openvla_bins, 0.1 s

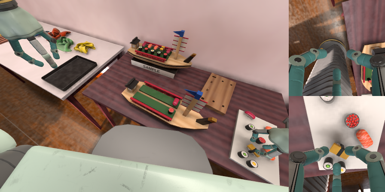R 516 224 467, 0 59 81, 38 75 -54, 37, tips 0 -27 147, 23 13 147, -23 13 147. L -340 -126 374, 0 59 81, 20 -79 58, 46, tips 0 31 146, 27 -16 147, -26 -16 147. Base. Camera 587, 0 -59 -81

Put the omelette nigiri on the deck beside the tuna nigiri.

128 130 132 128 130 128 72 128 128 128 128 128 128 128 128 128 128 128 128 128 128 128 83 128 128 128 128 128 128 128 128 128 128 128 128
